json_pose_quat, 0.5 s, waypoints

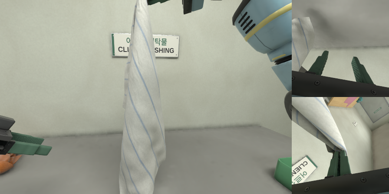R 564 -57 627, 37 92 -15, -81 40 43, 2. L 532 246 246, 58 -51 -64, 64 76 -2, 58. Base. Head -6 12. Camera 245 -9 433, 98 -10 -20, -10 -100 0
{"right": {"position": [0.564, -0.057, 0.627], "rotation": [0.446, -0.275, 0.707, 0.475], "gripper": 0.002}, "left": {"position": [0.532, 0.246, 0.246], "rotation": [0.395, 0.306, 0.852, -0.156], "gripper": 0.058}, "base": [0.000, 0.000, 0.000], "head": [-0.099, 0.201]}

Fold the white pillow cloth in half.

{"right": {"position": [0.551, -0.042, 0.625], "rotation": [0.375, -0.294, 0.707, 0.522]}, "left": {"position": [0.546, 0.245, 0.256], "rotation": [0.441, 0.362, 0.787, -0.233]}, "head": [-0.099, 0.203]}
